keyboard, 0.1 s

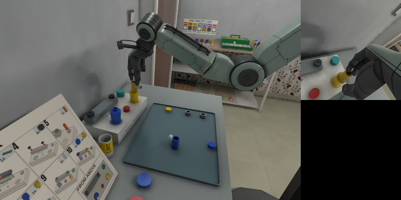R -54 307 736, 0 100 0, -29 0 96, 35, tips 19 29 149, 31 83 150, 8 83 149, -13 48 80. Base. Camera 1291, 2 49 87, 100 -4 0

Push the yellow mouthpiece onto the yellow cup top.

> a1 r6 w4 e1
